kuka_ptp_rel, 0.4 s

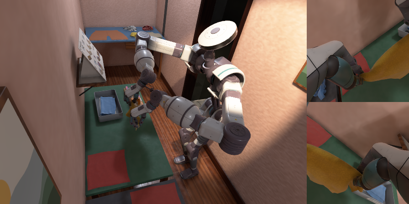R joints 122 30 -103 118 57 -85 90, 656 0 255, 0 -13 -99, 100 0 0, 0, tips 20 47 154, 28 66 156, 6 65 154. L joints 111 63 -91 125 57 -70 63, 657 216 256, 1 0 -100, -100 9 -1, 0, tips 21 -44 154, 32 -63 155, 6 -64 154. Torso joints 496. Base. Camera 861 1038 1110, -27 -74 -62, -96 29 7

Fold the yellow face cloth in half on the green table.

R: PTP_REL {A1 0.03, A2 -0.06, A3 0.00, A4 -0.10, A5 0.13, A6 -0.08, A7 -0.15}
L: PTP_REL {A1 -0.07, A2 -0.01, A3 -0.02, A4 -0.08, A5 -0.05, A6 0.08, A7 -0.02}
